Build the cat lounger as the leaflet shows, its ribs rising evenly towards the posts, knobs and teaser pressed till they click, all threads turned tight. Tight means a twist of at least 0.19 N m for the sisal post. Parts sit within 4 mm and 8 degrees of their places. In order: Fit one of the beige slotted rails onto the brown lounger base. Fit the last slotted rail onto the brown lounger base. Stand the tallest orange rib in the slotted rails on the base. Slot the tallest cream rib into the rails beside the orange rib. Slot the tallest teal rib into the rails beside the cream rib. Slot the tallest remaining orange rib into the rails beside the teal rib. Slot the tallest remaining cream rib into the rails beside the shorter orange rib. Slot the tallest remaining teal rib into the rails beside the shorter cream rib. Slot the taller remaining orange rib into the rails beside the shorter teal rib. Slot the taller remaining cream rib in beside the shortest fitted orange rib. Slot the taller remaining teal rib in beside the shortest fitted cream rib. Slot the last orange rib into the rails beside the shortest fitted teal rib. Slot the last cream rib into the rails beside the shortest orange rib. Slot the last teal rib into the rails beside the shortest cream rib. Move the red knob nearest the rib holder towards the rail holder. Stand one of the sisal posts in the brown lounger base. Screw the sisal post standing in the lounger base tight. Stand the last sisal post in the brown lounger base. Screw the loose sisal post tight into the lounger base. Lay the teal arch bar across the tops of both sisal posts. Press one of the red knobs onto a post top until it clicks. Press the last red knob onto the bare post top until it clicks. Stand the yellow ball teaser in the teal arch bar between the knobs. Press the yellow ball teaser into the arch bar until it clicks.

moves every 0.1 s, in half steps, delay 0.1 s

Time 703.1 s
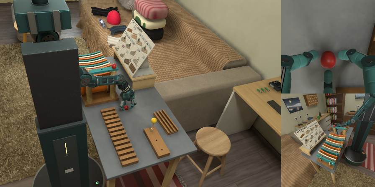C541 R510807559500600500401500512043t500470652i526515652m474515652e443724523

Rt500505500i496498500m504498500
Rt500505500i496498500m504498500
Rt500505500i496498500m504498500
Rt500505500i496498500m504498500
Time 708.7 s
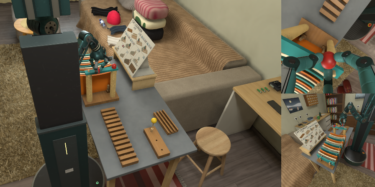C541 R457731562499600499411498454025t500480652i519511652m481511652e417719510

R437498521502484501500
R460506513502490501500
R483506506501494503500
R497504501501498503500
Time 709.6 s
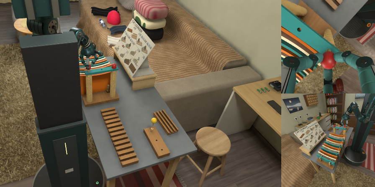C541 R444731567498600500416498445025t500480652i519511652m481511652e413719510

R505502496
hold
hold
hold
R506508494502500501500
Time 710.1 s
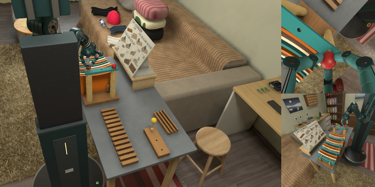C541 R444731566498600500416498445025t500480652i519511652m481511652e413719509

R507512492504500500500
R505516491
R503516495
R505516496
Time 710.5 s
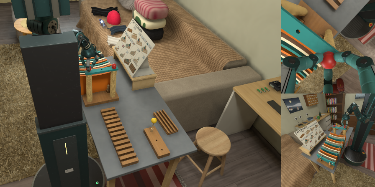C541 R445733566498600502416499445025t500480652i519511652m481511652e412720507

R504516498
R504516498
R504514498
R503510495
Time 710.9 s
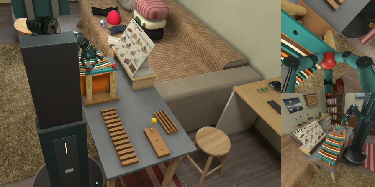C541 R445736566498600502416499445025t500480652i519511652m481511652e411720505

hold
hold
hold
R505510496t500518491i477486486m523487486
R505514496t500523488i472483481m529483481
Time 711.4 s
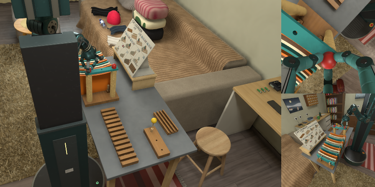C541 R445736566498600502416500445025t500481652i518511652m481511652e411720504

R503518495t500523487i471482480m529483480
R503524495i471483480
R503528495
R503530495
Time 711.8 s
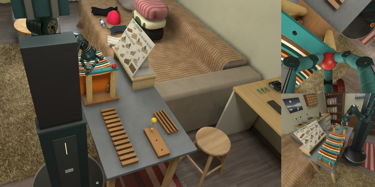C541 R445737566499600503416501445024t500482651i518510651m481511651e411720503

hold
hold
hold
R503520495
R503510495
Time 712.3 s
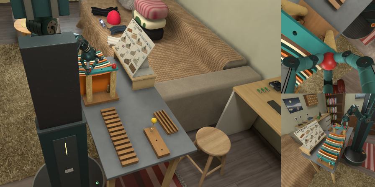C541 R445737566499600504416501445024t500482651i518510650m481511651e410720503

R505502496
R503494495
R503494495
hold
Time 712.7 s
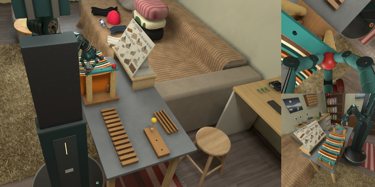C541 R445737566498600502416499445024t500482651i518510651m481511651e411720504

hold
Rt500517492i477487487m523487487
Rt500506498i492495497m508495497
Rt500499500i501500500m499500500
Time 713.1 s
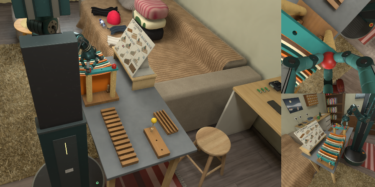C541 R445736566498600502416499445024t500481651i518511651m481511652e411720504

hold
Rt500499499i501501499m499501499
Rt500498499i502501499m499501499
Rt500493500i505503500m495503500
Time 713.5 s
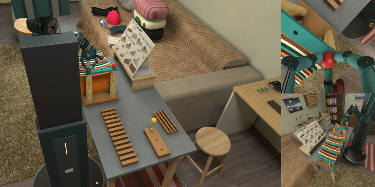C541 R445736566498600502416500445028t500479651i520511651m479512652e411720505

Rt500492501i505503501
hold
Rt500497501i503501501
R503500495t500498501
R505486496
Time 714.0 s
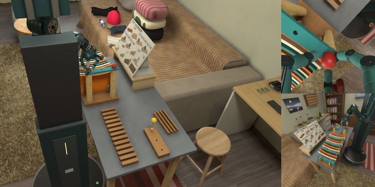C541 R445736566498600502416499445041t500471652i525514652m475515652e411720505

R504472498t500496500i503502500m497502500
R506468497t500495500i505503500m495503500
R511474493
R528482484501504498500
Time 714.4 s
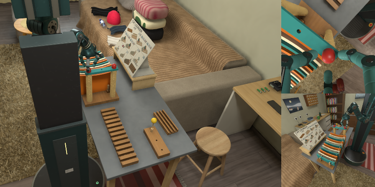C541 R445731566498600502416500445048t500467652i528516652m472516652e413720508

R546484473503510495500t500499500
R569486462505514491500
R588488452504516489500
R599490447505520487500
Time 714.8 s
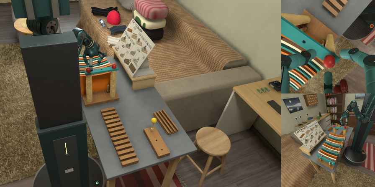C541 R453727562502600504413503450054t500465653i530518652m470518652e415719509

R603494447504520486500
R603498447505520484500
R603504447505522484500
R601512446505522484500
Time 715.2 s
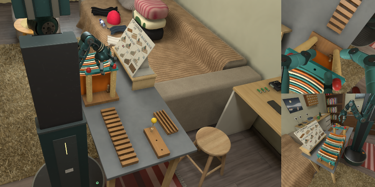C541 R473725552512599507408513463054t500465653i531518652m469518652e419719508

R600520448505522484500
R598532448504522486500
R595542449503522488500
R592554450501522491500
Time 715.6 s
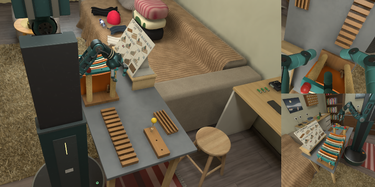C541 R494728541522597508405524479054t500465653i531518652m469518652e421719505

R588560449499522495500
R586560448497522498500
R585556446496520502500
R586552444497518505500
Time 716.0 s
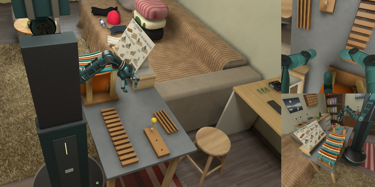C541 R512739531527596503404527494054t500465653i531518652m469518652e426718505

R590548442497516505500
R590544442498514503500
R590544442498512503500
R589548443499510502500
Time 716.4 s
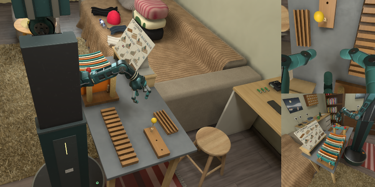C541 R530748519523597499403523505054t500465653i531518652m469518652e439714504

R587552447500506500500
R577560452501504498500
R564564461499504497500
R542560476
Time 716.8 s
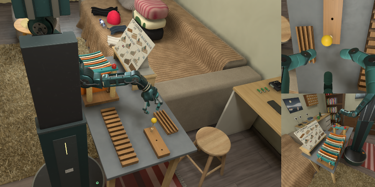C541 R547758507521598498403521510054t500465653i531518652m469518652e453707502

R522548490
R507530500
R502514501
hold
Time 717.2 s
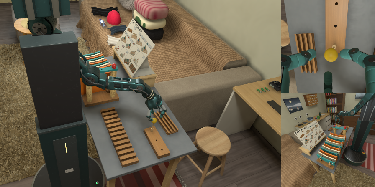C541 R552767504522597497403522512054t500465653i531518652m469518652e460703501

hold
hold
hold
R503506499
hold
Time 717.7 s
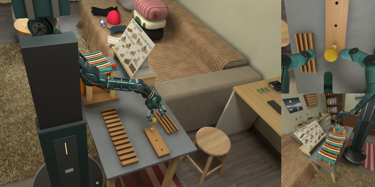C541 R552768504523597497403523511054t500465653i531518652m469518652e459703501

hold
R504504498
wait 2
R502518497502500501500
R501530498
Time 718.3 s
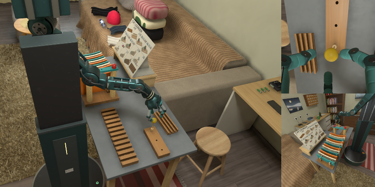C541 R552768505523597497403523511054t500465653i531518652m469518652e460703501

R502540497502500501500
R504540498
R505538496
R504532498
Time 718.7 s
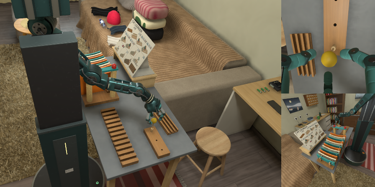C541 R552775505522598498403522512054t500465653i531518652m469518652e462701501

R504518498
hold
hold
Rt500503500i498499500m502499500
Rt500505500i496498500m503498500
